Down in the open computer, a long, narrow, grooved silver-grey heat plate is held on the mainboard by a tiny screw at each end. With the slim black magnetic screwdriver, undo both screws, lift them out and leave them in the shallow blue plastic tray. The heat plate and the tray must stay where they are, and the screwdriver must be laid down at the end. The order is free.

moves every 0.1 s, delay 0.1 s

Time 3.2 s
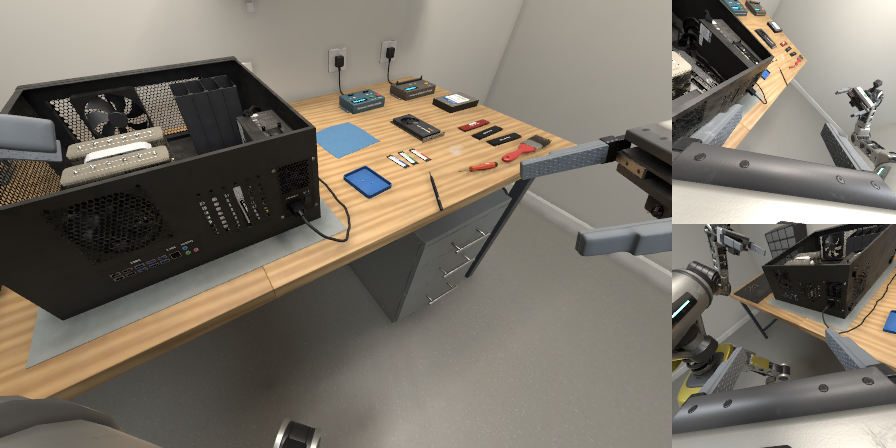C546 R551542299408538510515510598110e616569240 L444529300571544554570458443110e381561231

hold
R502501502502500500500 L502502499501502498500
R504503505505500501460 L505505498502505494500
R507505508510500501460 L509510496502508489500
R510506512513501502469 L512516494503511485500
R512507514515501502500 L514520492504512483500
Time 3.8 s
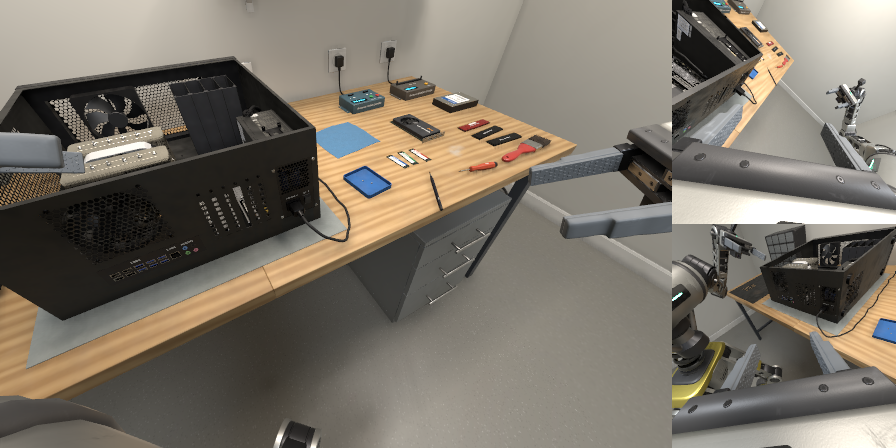C546 R553544301408536513515502599070e615571240 L446531299579536550562453437110e385566228

R513508514516501501500 L516523491504513482460
R513508514516501501500 L519527490504513482500
R512508514516501501500 L522533488504512482500
R512508514515501501500 L527539488503512484500
R513507513515502500500 L532543488502511488500
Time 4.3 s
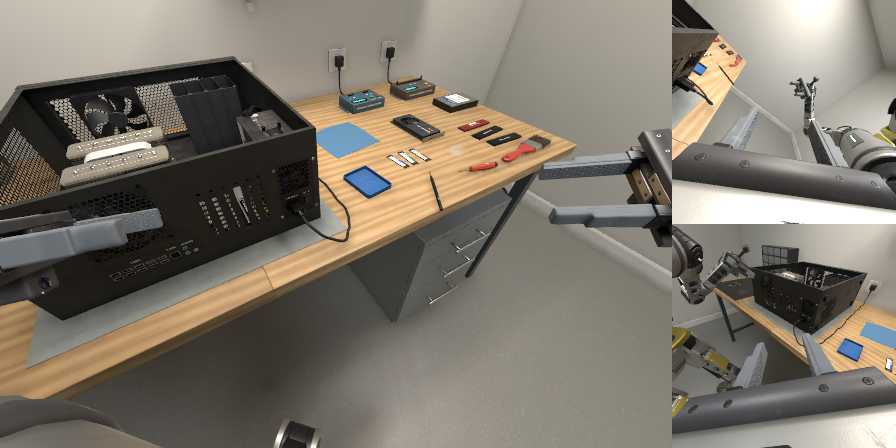C546 R559548308407527524517473595050e612576238 L456546294595502530526443422070e405586218

R512507514516502500500 L539544491501509493500
R512507514516503500500 L545541494500507499500
R513508514515503499500 L550535499498505505500
R513508513515503498500 L554529504497503509500
R512508514516503498500 L557521509496502514500
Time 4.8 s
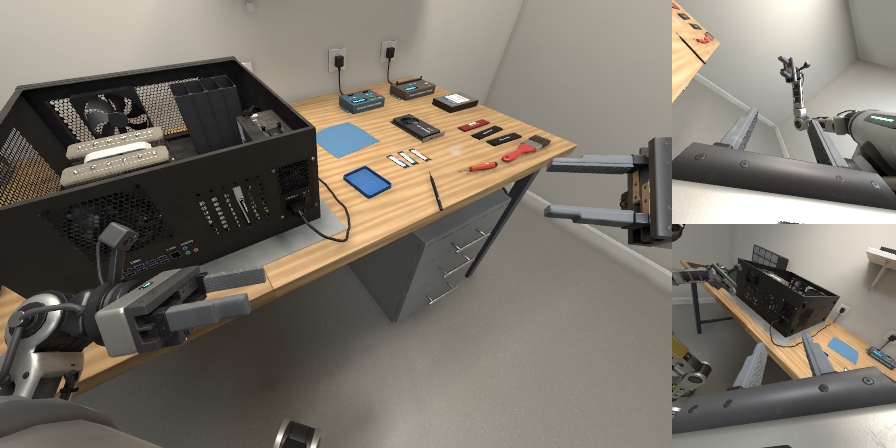C546 R567552317409518536521444580050e608581237 L482569290599492514507442419070e423593213

R513507514516503499500 L559513513495502518500
R513507514515503498500 L557508517495502520500e504521567
R513507514515504498500 L555502518496501522500e520521581
R513507514515505498500 L552499518496500524500e534513587
R513508513515505497500 L549497518496498524500e546502585
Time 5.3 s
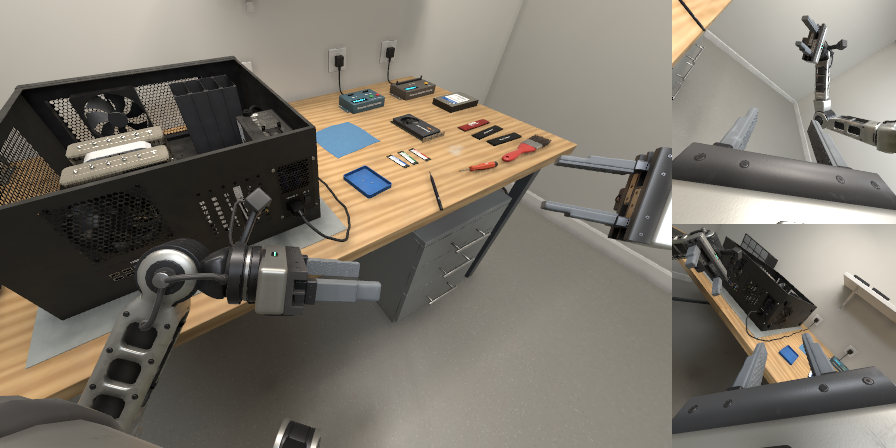C546 R574556324412509546523423559050e603585238 L514574297596527509524441423070e428603241

R513508513515504497500 L546498520497496524500e553491577
R513508514514505497500 L544500522498494523500e555482568
R512506512512504497500 L542501525499492522500e546472563
R509505509508503498500 L540502529501491521500e533461563
R506504507 L535505534504488520500e522455558
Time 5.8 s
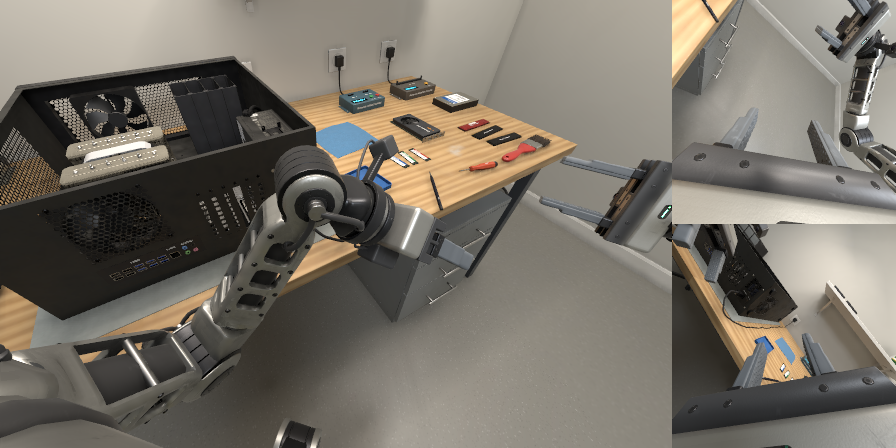C546 R581560331416500554522409535050e599587241 L539573309575565514553455428070e455597281

R505503505 L530508538507485517500e517454548
R503501503 L524509541510484513500e513458537
L517510543512484510500e509464528
L510511543515484507500e505470521
L505511541517484503500e501475516
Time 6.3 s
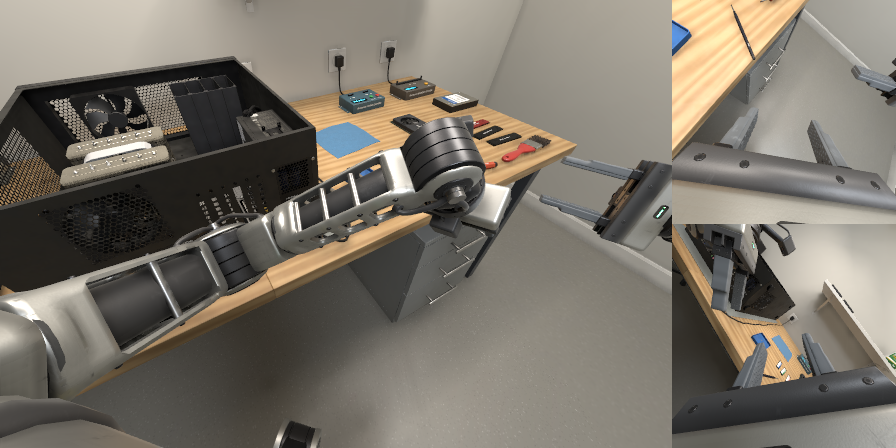C546 R583561333417500555523409534050e599587243 L553578327550577539577482439070e465574305

L502510539518486500500e497479513
L501509536519488498500e495474515
L500510534515492497500e495467517
R500500500501500500500 L500513534507496498500e495471513
L500513529e498480508
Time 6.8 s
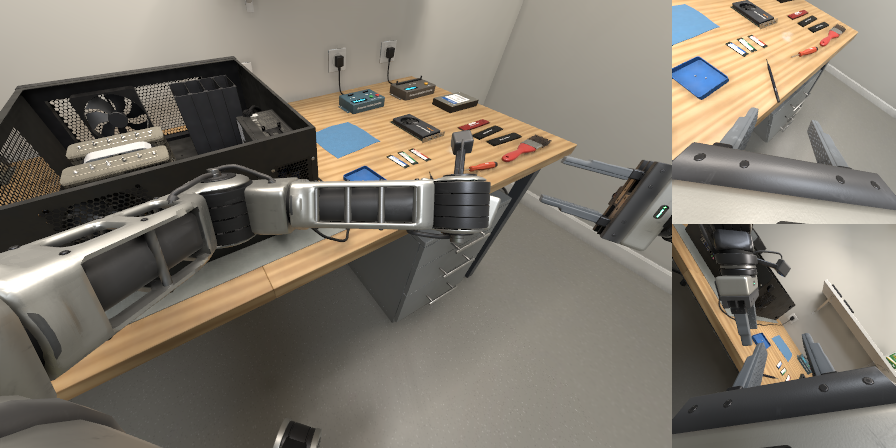C546 R583561333417500555523409534050e599587243 L555585348536559573590500456070e464559313

R500501500500500500500 L500510520e499485505
L500505512e500487504
L500502506e500490503
R500500500 Le500493502
hold
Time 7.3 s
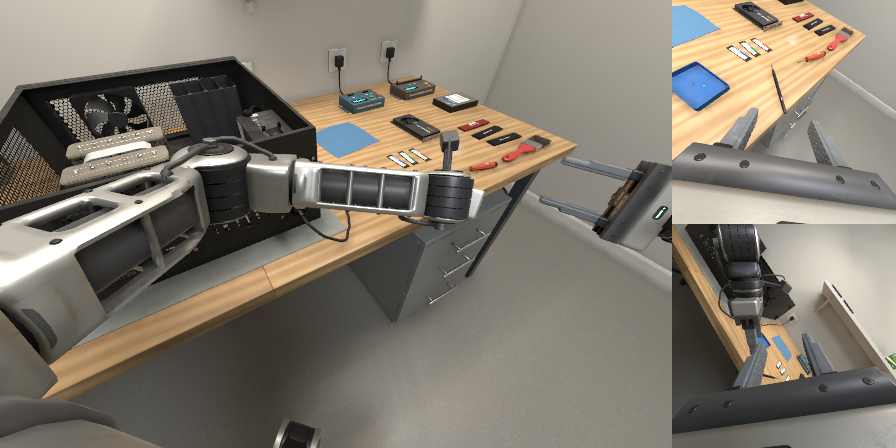C546 R583561333417500555523409534050e599587242 L556589357536559573590500456070e464550316

Le500495501
hold
hold
hold
L503505507500500500468
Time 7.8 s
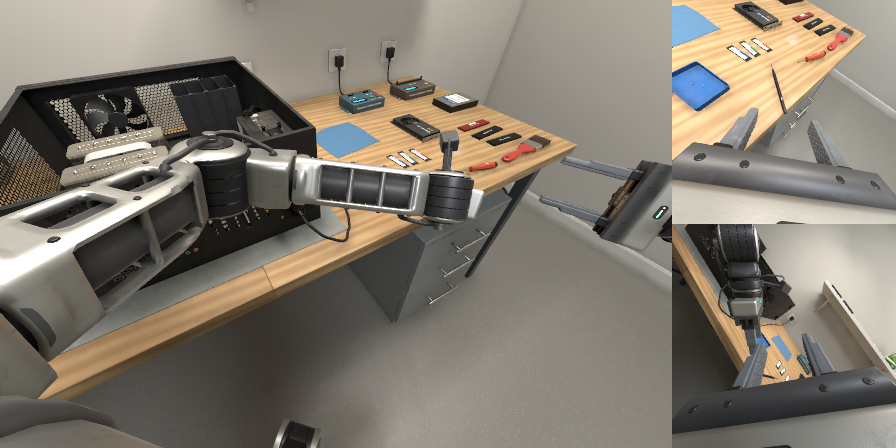C546 R583561333417500555522408533050e599587243 L556589357536559573590500456070e464549317

L507511516500499500500
L511518525e518501495
L514522531500499500500e525498493
L514523532500498500500e529503489
L513524529e530509485
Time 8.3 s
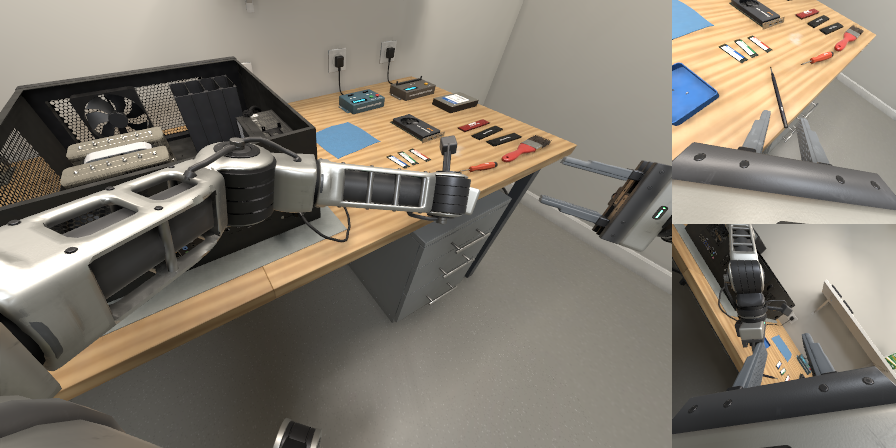C546 R583561333417500555522408533050e599587243 L560596367534559573591500458038e472549314

L510523521e525509485
L506520514e521503488
L504515509
L503510506
L501508503
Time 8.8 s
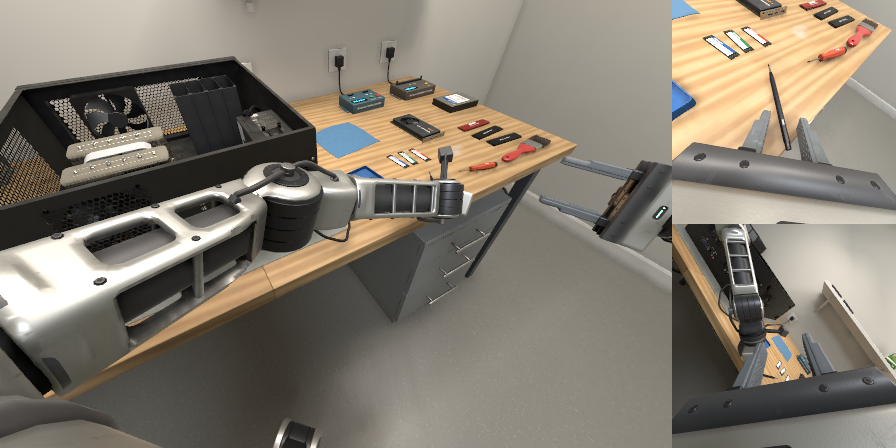C546 R583561333417500555523409533050e599587242 L565608378533559574591500459038e485552307

L501505502
L500504502
L500504502500499500500
hold
hold
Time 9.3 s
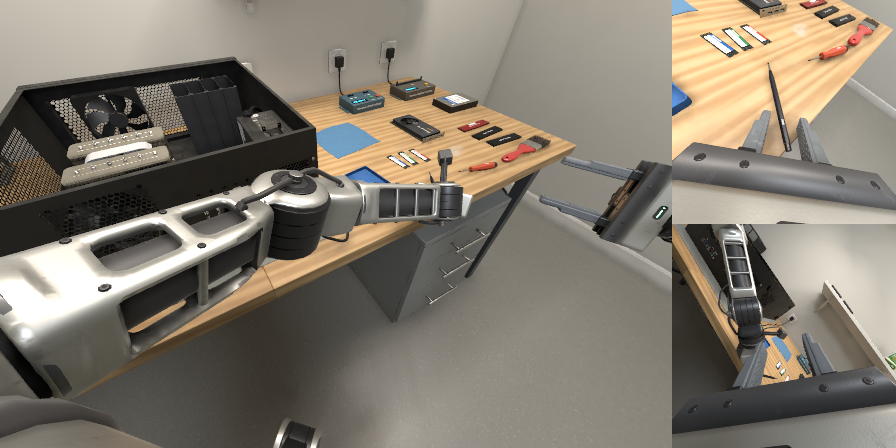C546 R583561333417500555522408533050e599587243 L566609379533559574591500459038e487554306

L500503502
L500502502500500500462
L500501502
hold
hold
hold
